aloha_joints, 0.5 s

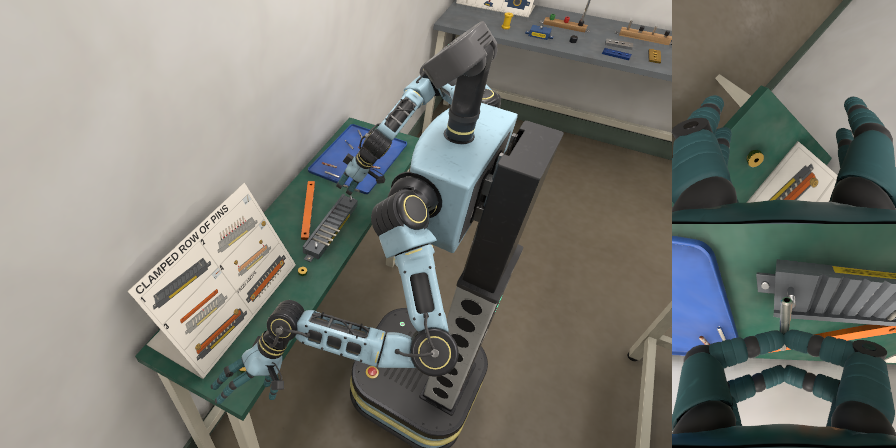R joints 80 48 -111 128 39 -68 -6, 418 -120 81, 44 8 -89, -19 98 -1, 0, tips 19 -7 109, 19 7 110, -19 5 108, -19 -5 108. L joints -52 29 48 125 26 -72 -136, 241 600 83, 23 50 -84, 50 68 54, 112, tips 19 66 131, 19 -66 131, -19 -66 131, -19 66 131. Torso joints 695. Base. Camera -191 911 1134, 37 -59 -72, -85 -53 1
[-0.916, 0.515, 0.846, 2.173, 0.458, -1.260, -2.372, 1.00, 0.019, 0.066, 0.131, 0.019, -0.066, 0.131, -0.019, -0.066, 0.131, -0.019, 0.066, 0.131, 1.400, 0.836, -1.934, 2.236, 0.673, -1.183, -0.112, 0.00, 0.019, -0.007, 0.109, 0.019, 0.007, 0.110, -0.019, 0.005, 0.108, -0.019, -0.005, 0.108, 0.695, 0.000, 0.000, 0.000]

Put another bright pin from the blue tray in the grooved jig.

[-0.916, 0.513, 0.845, 2.172, 0.459, -1.256, -2.373, 1.00, 0.019, 0.066, 0.131, 0.019, -0.066, 0.131, -0.019, -0.066, 0.131, -0.019, 0.066, 0.131, 1.291, 0.385, -1.856, 2.019, 0.678, -1.397, 0.151, 0.00, 0.019, -0.004, 0.107, 0.019, 0.000, 0.104, -0.019, 0.002, 0.106, -0.019, -0.002, 0.106, 0.696, 0.000, 0.000, 0.000]
